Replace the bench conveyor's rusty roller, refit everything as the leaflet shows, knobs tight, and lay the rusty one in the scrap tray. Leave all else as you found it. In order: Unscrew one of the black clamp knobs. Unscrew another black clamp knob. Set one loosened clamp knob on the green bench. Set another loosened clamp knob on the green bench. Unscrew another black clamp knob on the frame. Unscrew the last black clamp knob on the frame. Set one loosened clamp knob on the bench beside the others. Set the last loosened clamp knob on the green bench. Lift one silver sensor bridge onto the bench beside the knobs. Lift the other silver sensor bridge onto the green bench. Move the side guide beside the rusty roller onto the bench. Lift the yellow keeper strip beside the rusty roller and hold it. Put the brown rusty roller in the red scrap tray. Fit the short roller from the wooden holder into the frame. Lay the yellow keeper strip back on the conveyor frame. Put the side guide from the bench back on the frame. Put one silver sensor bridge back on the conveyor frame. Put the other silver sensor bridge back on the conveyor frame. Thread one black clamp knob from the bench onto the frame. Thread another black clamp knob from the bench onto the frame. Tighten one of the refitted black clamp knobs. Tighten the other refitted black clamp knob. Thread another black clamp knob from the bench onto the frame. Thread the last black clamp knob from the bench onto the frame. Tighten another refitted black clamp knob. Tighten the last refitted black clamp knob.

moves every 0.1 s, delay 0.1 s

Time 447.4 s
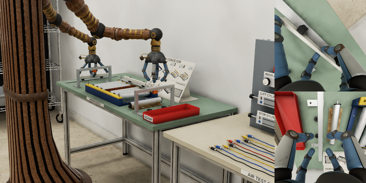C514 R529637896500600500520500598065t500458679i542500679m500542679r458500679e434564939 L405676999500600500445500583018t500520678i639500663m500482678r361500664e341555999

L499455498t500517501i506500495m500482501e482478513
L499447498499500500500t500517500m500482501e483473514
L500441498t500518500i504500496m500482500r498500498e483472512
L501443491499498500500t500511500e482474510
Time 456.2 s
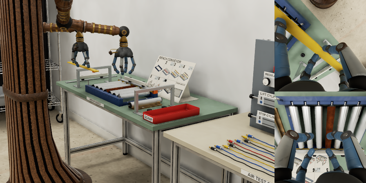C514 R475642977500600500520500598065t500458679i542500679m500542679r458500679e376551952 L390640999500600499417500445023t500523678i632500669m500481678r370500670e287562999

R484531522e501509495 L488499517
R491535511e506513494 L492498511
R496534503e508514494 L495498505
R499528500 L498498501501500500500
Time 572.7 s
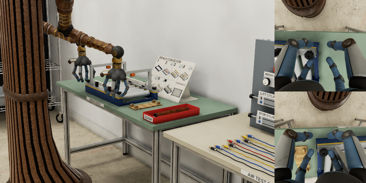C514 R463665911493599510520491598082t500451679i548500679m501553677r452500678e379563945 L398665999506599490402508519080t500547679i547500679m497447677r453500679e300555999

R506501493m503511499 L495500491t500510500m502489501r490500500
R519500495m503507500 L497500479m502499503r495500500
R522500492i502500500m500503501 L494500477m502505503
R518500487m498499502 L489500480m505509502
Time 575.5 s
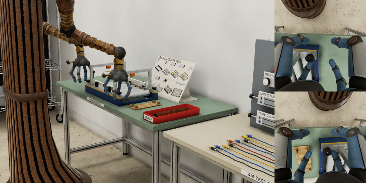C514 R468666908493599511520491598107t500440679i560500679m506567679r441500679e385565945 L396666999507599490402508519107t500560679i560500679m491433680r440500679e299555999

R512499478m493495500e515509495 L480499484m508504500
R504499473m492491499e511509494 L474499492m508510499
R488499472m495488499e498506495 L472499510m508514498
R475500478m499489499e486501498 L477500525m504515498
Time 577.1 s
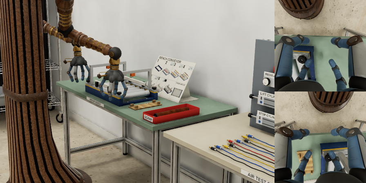C514 R460666903493599510521491597100t500440679i560500679m500559679r441500679e380564945 L390666999506599490402508520099t500560679i560500679m500441679r440500679e294550999

hold
R506500508 L509499492
R513500517 L518499486
R518500514m497503501 L516500482
R520500507m495505501 L509500478m504495500
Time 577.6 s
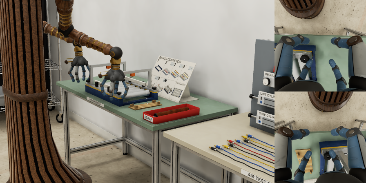C514 R463666907493599510520491598097t500440679i560500679m507556678r441500679e382563945 L394666999506599490402508519095t500560679i560500679m494445678r440500679e298553999

R520500496m490504501 L499499476m505494501
R517499486m489500500e518506499 L490499476m511494501
R511499478m492495499e516507497 L480499481m514502500
R503499473m494492499e510508495 L473499490m514511499
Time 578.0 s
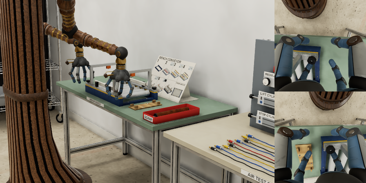C514 R471666907493599510520491598108t500440679i560500679m501567680r441500679e387566945 L395666999507599490402509518111t500560679i560500679m488429679r440500679e297555999

R487499473m498493499e498505495 L472499510m511516498
R474499480m501496500e486500498 L478500526m505515498
R473500503m503499500e478491504 L499501528m502508499
R480501523m504500500e477484509 L522500521m496501501
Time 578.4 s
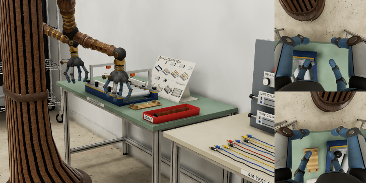C514 R466666896494599511521491597100t500440679i560500679m496559679r441500679e387568943 L384666999507599490402508520100t500560679i560500679m506441678r440500679e289550999

R495501526e488486508 L529499505m494497501
R510501522m501505501e501492506 L525499490m496495502
R518500513m498506501e510498504 L516500480m498492502
R520499505e514502501 L507500476m502490502
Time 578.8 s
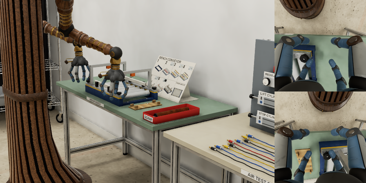C514 R463666908493599510520491598097t500440679i560500679m506557678r441500679e383563946 L395666999506599490402508519094t500560679i560500679m496446678r440500679e299553999

R519499495m491504501e517505499 L498499476m504490502
R517499487m490499500e517507497 L489499477
R512499478m493495499e515509495 L480499483m510503500
R504499473m495491499e511509494 L474499492m510510499
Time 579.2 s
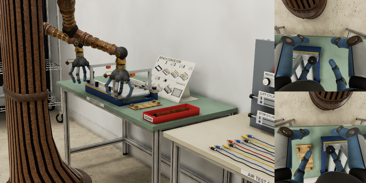C514 R471666906493599510520491598109t500440679i560500679m499569680r441500679e389566945 L394666999507599490402509519114t500560679i560500679m493426680r440500679e296554999

R488499474m499491499e499506495 L472500510m510515498
R475499480m500494499e486501498 L477500525m505516498
R473500501m503498500e478491504 L498500528m501513498
R479501522m503500500e478484508 L521500521m497505500
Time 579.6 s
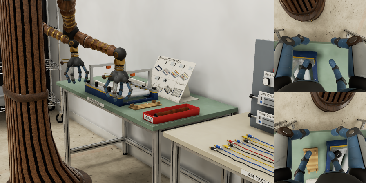C514 R466666896493599511521491597100t500440679i560500679m497559679r441500679e387567943 L385666999507599490402508520102t500560679i560500679m506438679r440500679e290549999

R495501527e488486508 L528499505m495499501
R510501522m501503501e502493506 L524499490m496495502
R518500512m499504501e511498504 L516500481m497491502
R520499504m495505501 L508499476m502489502
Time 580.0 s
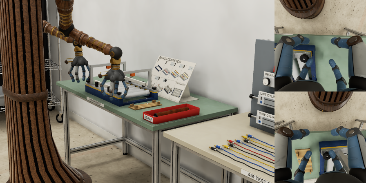C514 R462666907493599510520491598096t500440679i560500679m504556678r441500679e382562946 L394666999506599490402508519092t500560679i560500679m497448677r440500679e298551999

R520499495m495504501 L498499475m504489502
R517499487m493499500 L489499477m509492501
R512499478m492494499 L480499483m510501500
R504499473m492490499 L473499492m509509499
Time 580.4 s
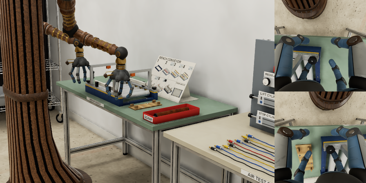C514 R471666906493599511520491598110t500440679i560500679m503570680r441500679e390566945 L394666999507599490402509519113t500560679i560500679m494427680r440500679e297554999

R488499472m495487498e500505496 L472500510m509514499
R475499479m499493499e487499499 L477499525m505516498
R473500502m502498500e479491504 L498500528m501513498
R479501522m503501500e478484508 L520500521m497506499
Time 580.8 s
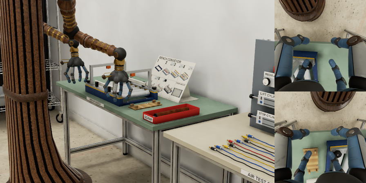C514 R464666896494599511521491597099t500440679i560500679m496558678r441500679e385565945 L384666999507599490402508520100t500560679i560500679m506440678r440500679e291548999

R495501526e488486508 L528500505m495500501
R510501522m502504501e501492506 L524499490m496495502
R518500513m498505501 L516500481m497490503
R521499505m496506501 L508500476m502488503
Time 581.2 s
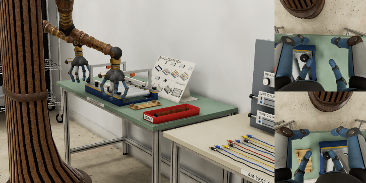C514 R462666907493599510520491598096t500440679i560500679m504555678r441500679e382562947 L394666999506599489402508519091t500560679i560500679m497449677r440500679e298551999

R520499495m495505501 L498499475m504489502
R518498487m494499500 L489498477m508494501
R511491485m493495500 L486491485m509502500
R504484488m492490499 L488484493m508508499
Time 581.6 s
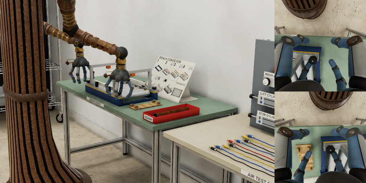C514 R470666907493599510520491598110t500440679i560500679m505569680r441500679e388564946 L395666999507599490402508519111t500560679i560500679m493429680r440500679e299554999

R493485499m494489499e495490506 L499485505m508511498e502487508
R486490511m498494499 L510490512m503507499
R490496510m502499500 L510496510m499504500
Rm504500500 L504499503
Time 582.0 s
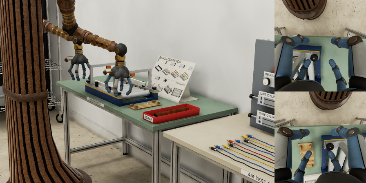C514 R468660907494599511520491597099t500440679i560500679m497559679r441500679e385560948 L395660999506599490402508519101t500560679i560500679m503439679r440500679e300549999

Rm503501500
hold
hold
R499499499
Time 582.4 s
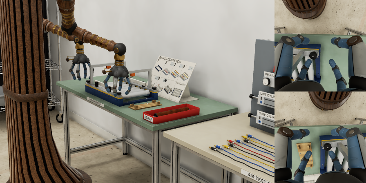C514 R468660908493599510521491597100t500440679i560500679m500559679r441500679e385560948 L396660999506599490402508520100t500560679i560500679m500440679r440500679e300549999

R499499500
hold
hold
R500499499
